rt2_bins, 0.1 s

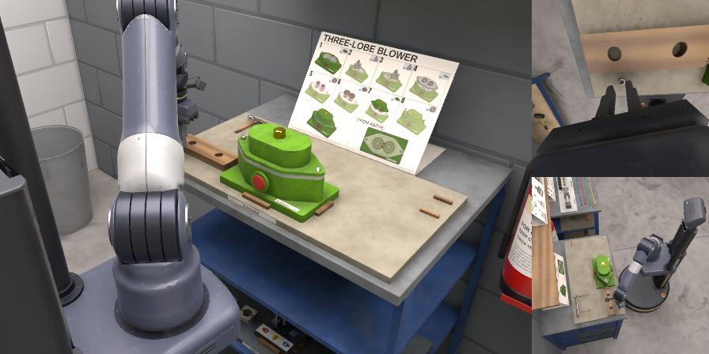R 400 422 64, 0 1 -100, 31 -95 -1, 21. Base. Camera -256 -579 685, 59 61 -53, 72 -70 0

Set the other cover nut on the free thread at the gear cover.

0 128 128 127 128 128 128 207 128 128 128
